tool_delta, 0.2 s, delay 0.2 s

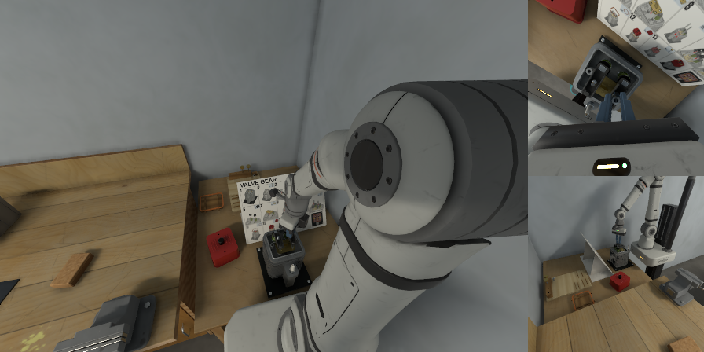R 98 560 358, 0 100 1, 58 0 81, 14. Base. Camera 784, 0 64 77, 100 0 0

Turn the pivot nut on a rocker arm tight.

R498499500501499602486 B500500500
